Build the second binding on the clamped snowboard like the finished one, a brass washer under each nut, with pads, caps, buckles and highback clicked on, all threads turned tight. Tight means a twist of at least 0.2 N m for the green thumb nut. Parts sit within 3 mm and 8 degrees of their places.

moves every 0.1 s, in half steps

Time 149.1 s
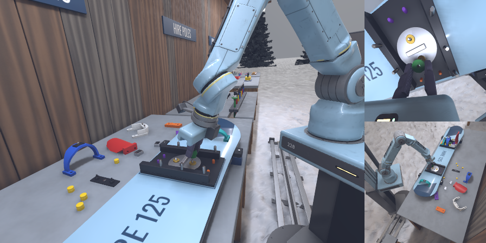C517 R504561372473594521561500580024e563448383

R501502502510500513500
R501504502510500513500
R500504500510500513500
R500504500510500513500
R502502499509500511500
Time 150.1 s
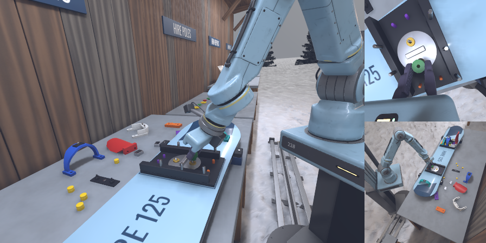C517 R504563372458586530561501580024e568450367

R500520500
hold
hold
R500508500
R500498500
R500486500501500497500
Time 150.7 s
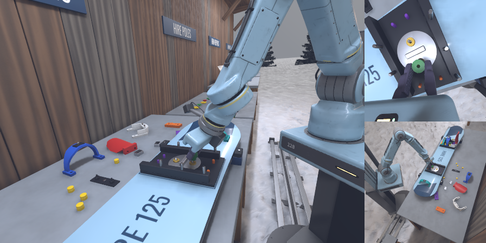C517 R504563372460586531560500580024e568449368

R500478500
R500484500
R500494500
hold
hold
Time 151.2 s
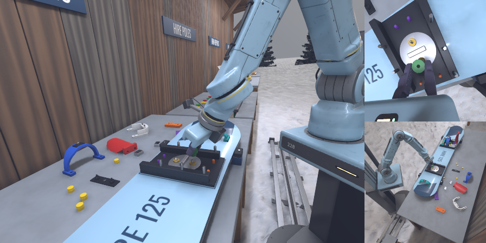C517 R504560372460586531561500580024e569447370

R498502501504500502500
R497502502507500508500
R497504499508500509500
R497504499508500509500
R498512501
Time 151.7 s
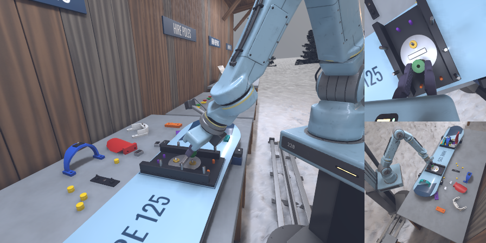C517 R503560372454581536560499580024e570449363

R500522500503500501500
R500524500
R500518500
R500510500
hold
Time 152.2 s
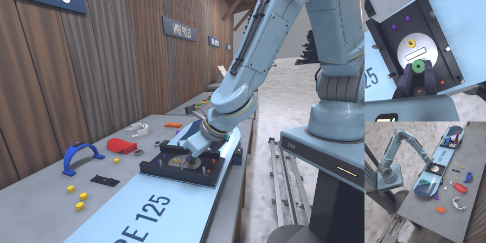C517 R503564372454581536561499580024e569452360

hold
R502508499500500500510
R502508499500500500507
R500504500
hold
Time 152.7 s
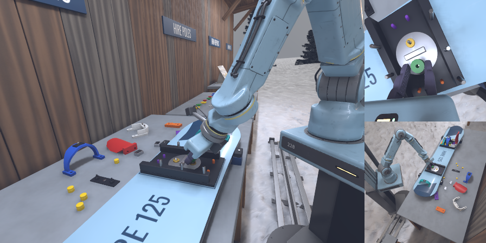C517 R503565372454581536561499580031e569453359

R500494500
R503486498
R507478496
R512474493
R512480493
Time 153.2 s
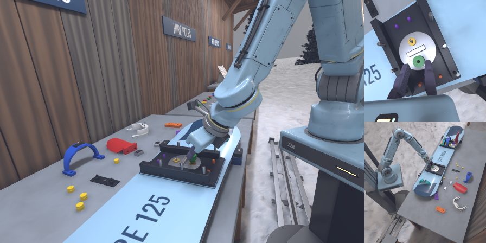C517 R505560371454581536561499580031e572450361

R507490496
hold
hold
R497488502492500491503
R495478503482502480500
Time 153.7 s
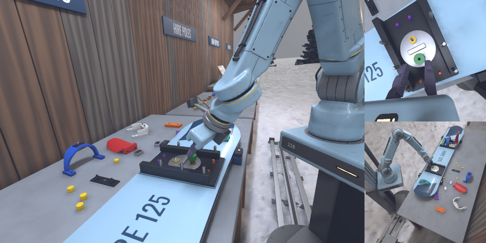C517 R505558370458585533561499579034e572447365

R492478507476506474500e480478587
R493484504473506472500e478488579
R494488501471506468500e472496580
R494492506468506463500e463506585
R494498506470506464500e459516578
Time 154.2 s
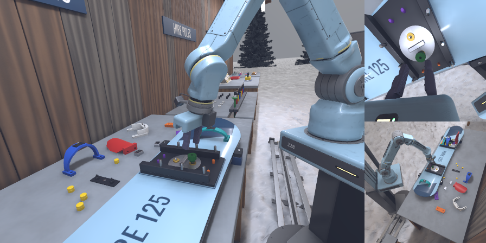C517 R504555372487599510566501576034e565445387

R495510503476506470500e460522559
R497514502485504481500
R500510500
hold
hold
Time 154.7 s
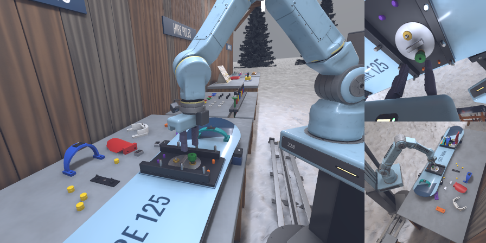C517 R504557372499600501567500574034e559448395

hold
hold
R503520501
R504538500499500498500
R503540498
R501528497
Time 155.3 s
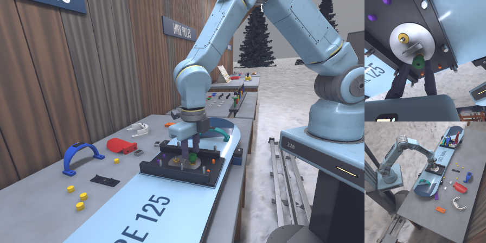C517 R504563372500600500567500574034e556451395

R499514498
hold
hold
R500500500500500500481
hold
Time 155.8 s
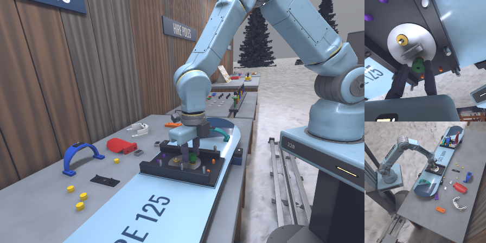C517 R504565372500600501567500574034e555452395

hold
hold
hold
hold
hold
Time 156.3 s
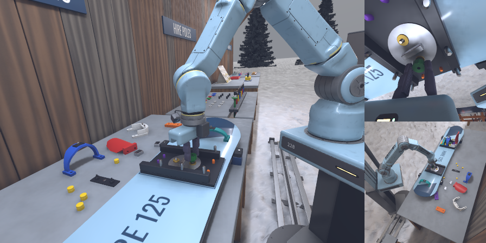C517 R504565371500600500567500574024e555452395

hold
R503500498500528500500
R505500497500558500500
R506500494498584501500
R505500493498602501500
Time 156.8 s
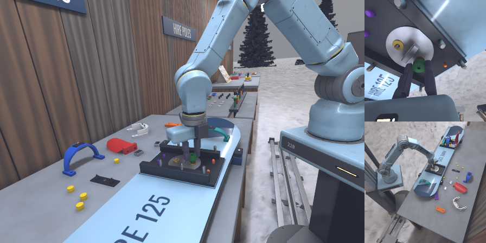C517 R505565370500600501590500545024e556452390

R504500491498612501500
R501500490498610501500
R500500491498610501500
R496500493498610501500
R494502494498610501500e512510447
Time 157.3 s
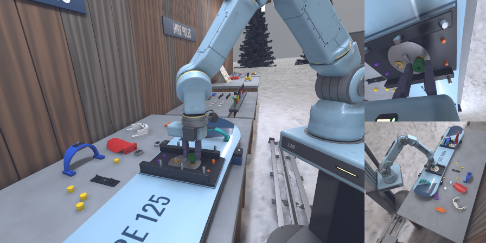C517 R505565367499600501584501445024e559452378

R493502495500612500500
R490502499500612500500
R489502501498612501500
R489502504497610499500
R490502506497610499500
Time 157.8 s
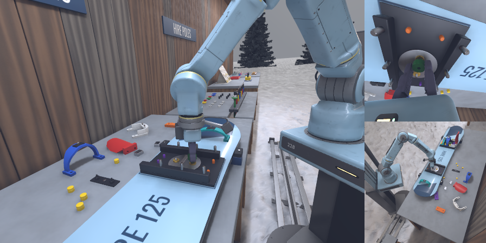C517 R502565365499600501495501400024e562456365

R490502510499612498500
R491504512499610498500
R493504516498614501500
R494504517498610501500e504532454
R496504518498610501500e502534455
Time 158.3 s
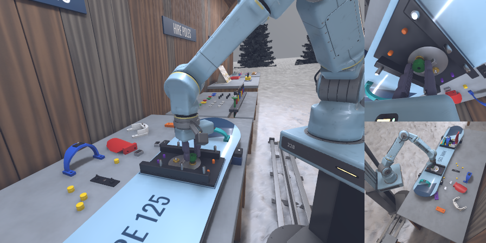C517 R499565367500600501411500454024e563463352

R497504520500612500500
R501504522500614500500
R503504521500610500500
R506504522500610500500
R507504521500610500500
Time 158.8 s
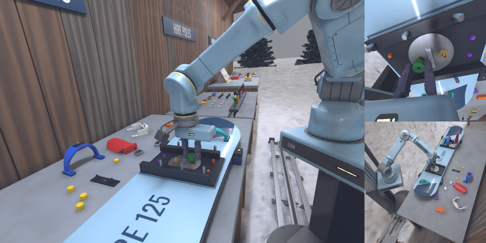C517 R499564369500600500416500554024e564472342

R511504519502610499500
R512504516502610499500e508552457
R513504515502612499500
R512504514502612499500
R513504511502612499500
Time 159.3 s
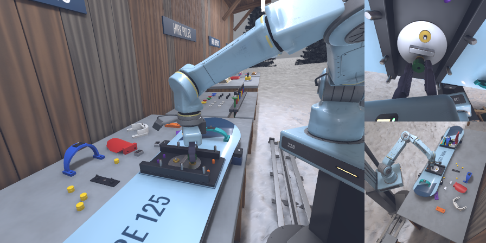C517 R502564371500600500503500600024e567485331

R512504509500612500500
R511504507500612500500
R510504506502604499500
R505504509502564499500
R502504512502526499500
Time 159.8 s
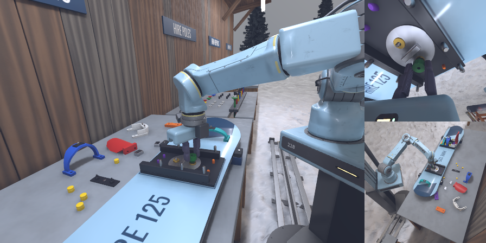C517 R505565369499600499580501560024e569496324

R501504513
hold
R501504513503500501510
R501504513503500501507
hold
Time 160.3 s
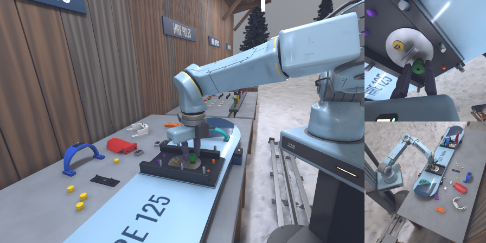C517 R505565371499600500581501558031e569497324

hold
hold
R503500498500494500500
R502500496500484500500
R499500498502454499500
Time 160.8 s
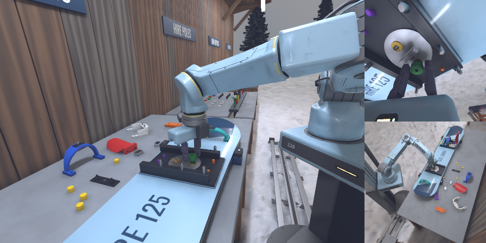C517 R505565371499600500578501563031e569496324

R493500504502422499500
R488500507500400500500e488456528
R485500506500390500500
R485500502502386499500
R485498497502382499500
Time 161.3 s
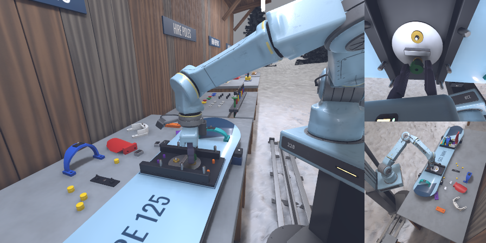C517 R502565372499600501499499600031e566485331

R485500495500382500500
R486500492500386500500
R490498490502388499500
R492498486502384499500
R494500485502386499500
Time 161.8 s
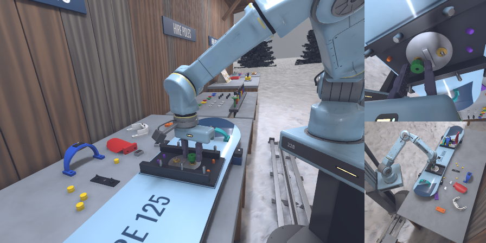C517 R499565370499600501411499545031e564472343

R496500484502384499500e493468536
R500500484500386500500e495470535
R505498484500386500500
R508498486502384499500
R509500488502386499500
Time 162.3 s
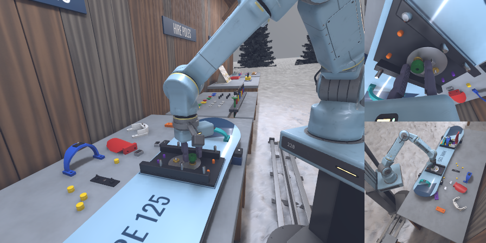C517 R499565366499600501419500442031e563463353

R512500489502386499500
R514500492502388499500
R516498496500384500500
R516500500500384500500
R515500503503386501500
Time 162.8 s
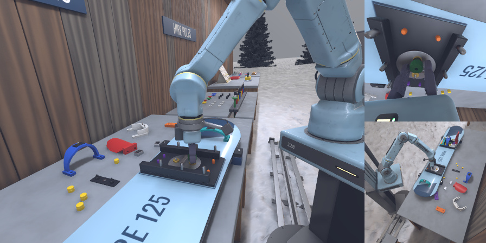C517 R503565364499600500513500401031e561455367

R514500504503386501500e496484541
R511498507502384499500e493486545
R511498512502386499500e491488549
R508500514500386500500e490490552
R505500513500384500500
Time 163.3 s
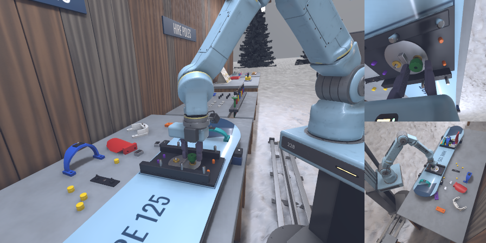C517 R506565367499600501594501465031e559452379

R502500515502386499500
R497500515502386499500
R494500513500386500500
R491498512500386500500
R490498510501386502500
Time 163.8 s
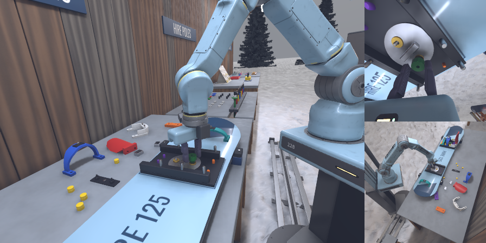C517 R505565371500600501575500566031e555452393

R486500508501386502500
R484500504502386499500e484514537
R484500500502392499500
R490500499500432500500
hold
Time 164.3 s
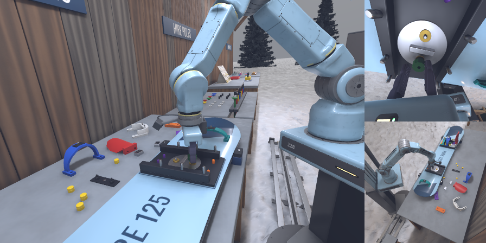C517 R502565372500600501491499600031e552455403

R499502498500498500500
hold
hold
R502502492
R502502487500500500468
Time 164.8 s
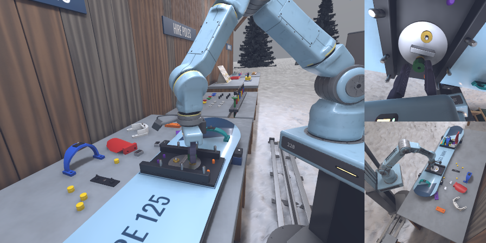C517 R501565372499600501490499600031e552455403

R502504487
hold
hold
hold
hold
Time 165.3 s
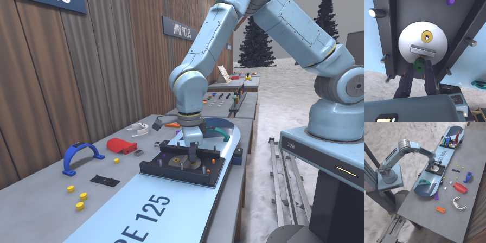C517 R501565372499600502490498600023e552456402

R502504487497504499500
R505504488497526499500
R508504486497554499500
R510504485496586500500
R513504483496608500500
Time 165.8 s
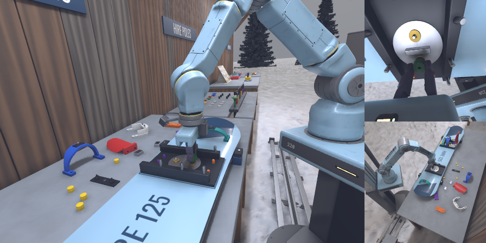C517 R503565372500600502538498592022e553454398

R512504481496614500500
R510504478496620500500
R509504476495620503500
R507504475495620503500e517496444
R502504476497616502500
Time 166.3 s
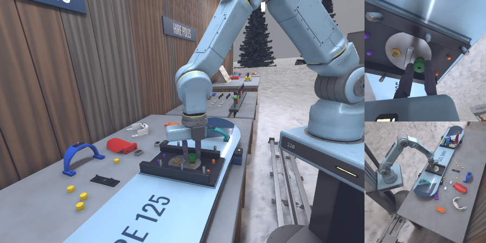C517 R505565369500600502600500506022e557452386

R500504475497618502500
R498504476497616502500
R494506478497620502500
R491506480497618502500
R490506483497618502500
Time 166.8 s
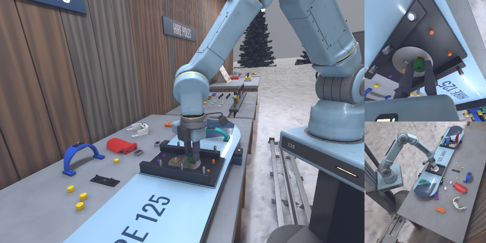C517 R504565366500600502551501414023e560454373

R488506486497618502500
R487506489497620502500
R486506492497620502500e507526443
R488506495498620501500
R488506500498618501500
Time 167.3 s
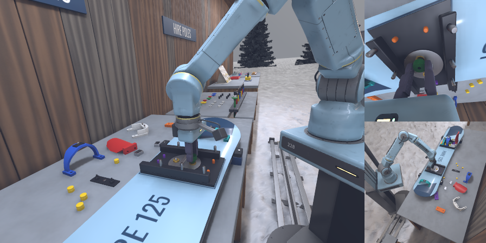C517 R501565366500600502447502415023e562459359

R489506501497620502500
R491508505498622504500
R494508506499622503500
R498508508499622503500
R500508509499620503500
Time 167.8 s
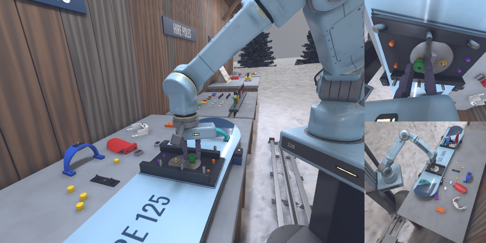C517 R499565368501600501400500509022e564467347

R503508510499620503500
R505508509499622503500e509548451
R508508507499618503500e511550450
R510508506499622503500e512552452
R512508505499622503500
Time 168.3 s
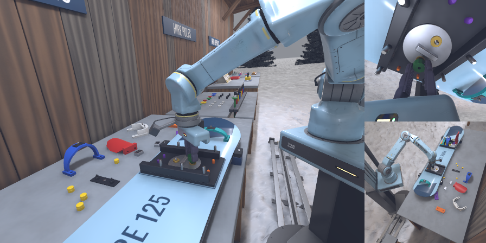C517 R501565370501600500465500594022e565479336

R513508502499618503500
R513508499501618502500
R514508497501620502500
R512508493501618502500
R511508491501612502500
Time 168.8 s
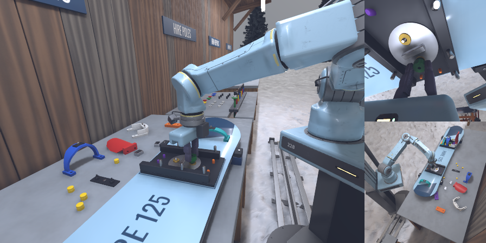C517 R504565370500600500567500574022e569493326

R506508494500570500500
R502508496500526500500
hold
hold
R502508499500500500510
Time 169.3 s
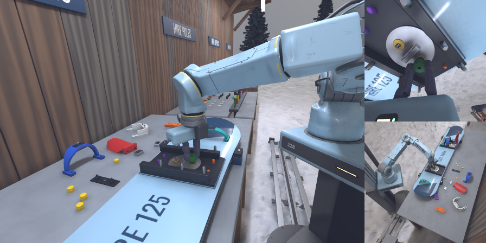C517 R504565369500600501581500559022e569497324

R502508499500500500509
hold
hold
hold
R501500502500496500500
R501500506500484500500
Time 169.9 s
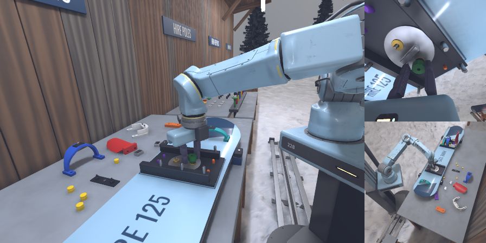C517 R505566369500600501580500560032e569497323

R498500508500454500500e496482509
R492500507500422500500
R490500506500400500500
R487498505500390500500
R485498502500386500500
